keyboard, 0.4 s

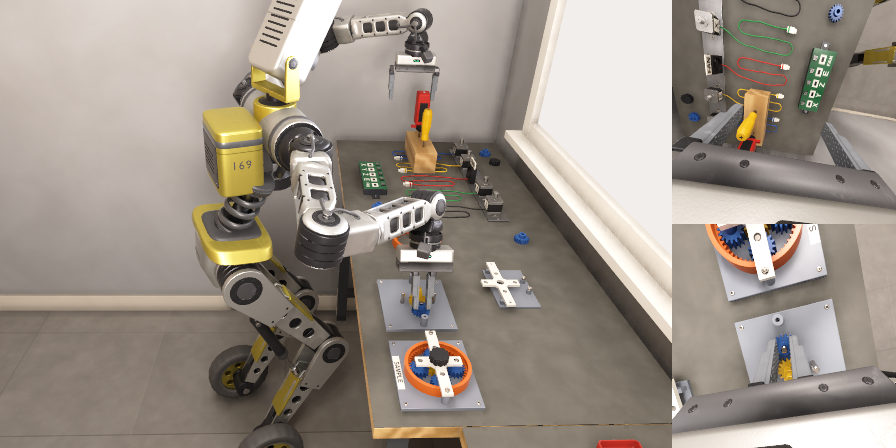R 210 736 930, 1 94 -34, -100 0 -4, 16. L 242 502 1604, 0 100 1, -100 0 -1, 110. Base. Camera 773, 2 51 86, 100 -4 0

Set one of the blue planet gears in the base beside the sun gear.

R> f2 z14
